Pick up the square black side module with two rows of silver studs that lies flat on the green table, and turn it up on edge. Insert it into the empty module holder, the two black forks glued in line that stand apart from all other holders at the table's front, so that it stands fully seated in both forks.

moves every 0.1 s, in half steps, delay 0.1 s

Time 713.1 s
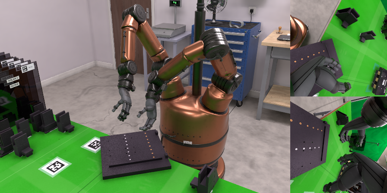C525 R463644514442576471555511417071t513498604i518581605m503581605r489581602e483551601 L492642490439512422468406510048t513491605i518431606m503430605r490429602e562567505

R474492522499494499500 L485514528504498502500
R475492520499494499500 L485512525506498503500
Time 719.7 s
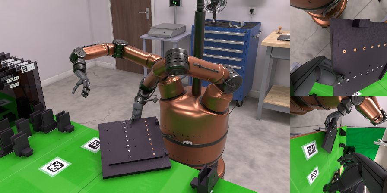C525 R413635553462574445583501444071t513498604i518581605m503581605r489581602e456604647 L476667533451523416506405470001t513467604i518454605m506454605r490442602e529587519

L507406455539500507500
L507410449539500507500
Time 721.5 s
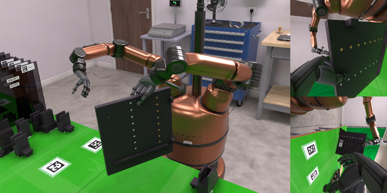C525 R413635553462575445583501444071t513498604i518581605m503581605r489581602e456604647 L491607467444577470530485406000t516467604i518454605m505455605r490446602e589589481

L508482488r500504499
hold
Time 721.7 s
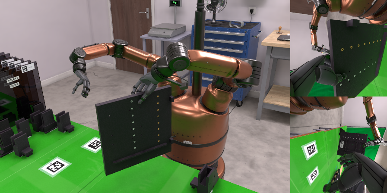C525 R413635553462575445583501444071t513498604i518581605m503581605r489581602e456604647 L492605465446577467533484407000t516467604i518453605m505456605r490447602e589588481

hold
hold
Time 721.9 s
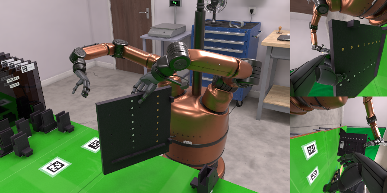C525 R413635553462575445583501444071t513498604i518581605m503581605r489581602e456604647 L492605464446577467533484407000t516467604i518453605m505456605r490448601e589587482

hold
Lt499469482r500504499
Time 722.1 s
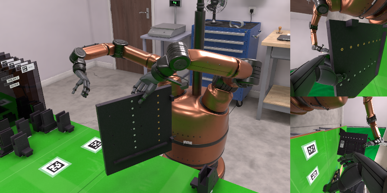C525 R413635553462575445583501444071t513498604i518581605m503581605r489581602e456604647 L492605464446577467533484407000t516467604i518453605m505456605r490447602e589587482

hold
L509488495500496500500
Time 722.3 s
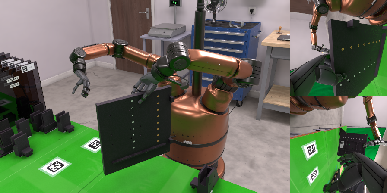C525 R413635553462575445583501444071t513498604i518581605m503581605r489581602e456604647 L492605464446577467533484407000t516467604i518453605m505456605r490448601e589587482

L517478486500492500500
L531470477500486500500
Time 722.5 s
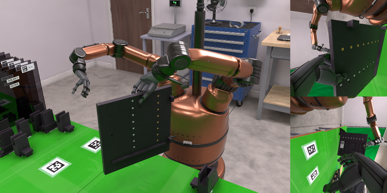C525 R413635553462575445583501444071t513498604i518581605m503581605r489581602e456604647 L493604463446577466535484408000t516467604i517453605m505456605r490448601e589587482

L542468466500482500500t498469482m499508496r501504499
L554468452500480500500e532490505
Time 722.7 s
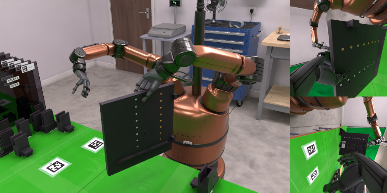C525 R413635553462575445583501444071t513498604i518581605m503581605r489581602e456604647 L497601460448577463540484410000t516467604i517453605m505456605r490448602e591585483

L563470441499476499500
L567476437497476500500
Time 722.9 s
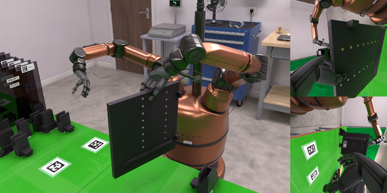C525 R413635553462575445583501444071t513498604i518581605m503581605r489581602e456604647 L503598454452577459547484413000t515467604i517453605m504456605r490448602e595584483

L569480436497476500500
L570486435500478500500
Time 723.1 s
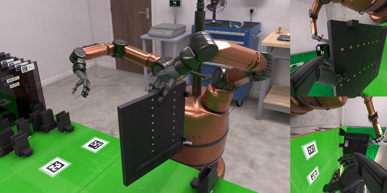C525 R413635553462575445583501444071t513498604i518581605m503581605r489581602e456604647 L510596447456577454555483419000t515468604i517453605m504456605r490448602e599583484

L569488433500478500500t497469482i499520490m500507497r500505498
L569492433497480500500
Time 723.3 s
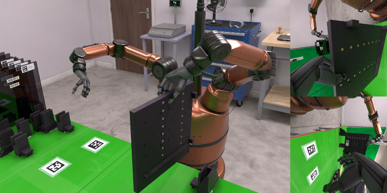C525 R413635553462575445583501444071t513498604i518581605m503581605r489581602e456604647 L518595439460577450562483423000t515468604i517453605m504456605r490448602e603582485

L569494436497482500500
L561498446500486500500
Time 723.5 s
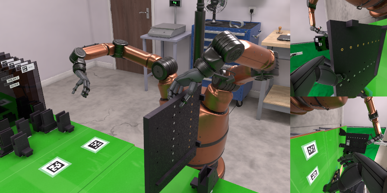C525 R413635553462575445583501444071t513498604i518581605m503581605r489581602e456604647 L526594432464576446567482428000t515467604i517453605m504456605r490448602e606582485

L551500455500490500500
L538502467500494500500
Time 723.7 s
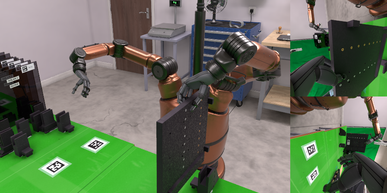C525 R413635553462575445583501444071t513498604i518581605m503581605r489581602e456604647 L532595426466576445571482432001t514468604i517453605m504456605r490448602e607583485

L526500478
L513498491
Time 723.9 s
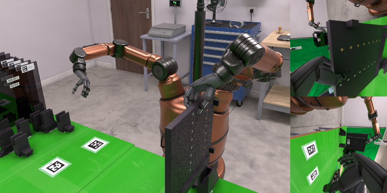C525 R413635553462575445583501444071t513498604i518581605m503581605r489581602e456604647 L536595422467576444572482433001t514468604i517453605m504455605r490448602e608584485

hold
L500496503
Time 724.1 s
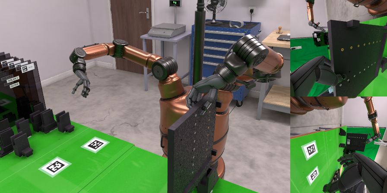C525 R413635553462575445583501444071t513498604i518581605m503581605r489581602e456604647 L537595421467576444572482433001t514468604i517453605m504455605r490448602e607584484

Lt496469482r501506498
L501496501500498500500
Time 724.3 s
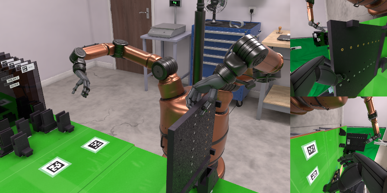C525 R413635553462575445583501444071t513498604i518581605m503581605r489581602e456604647 L537595421467576444572482433001t514468604i517453605m504455605r490448602e607584484

hold
hold
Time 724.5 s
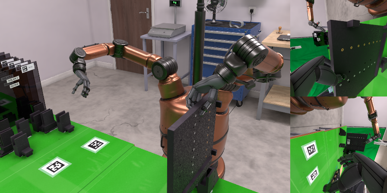C525 R413635553462575445583501444071t513498604i518581605m503581605r489581602e456604647 L537595421468576444572482433001t514468604i517453605m504455605r490448602e607584485

hold
hold
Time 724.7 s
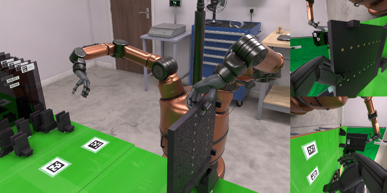C525 R413635553462575445583501444071t513498604i518581605m503581605r489581602e456604647 L537595421468576444572482433001t514468604i517453605m504455605r490448602e607584485

hold
L501496504
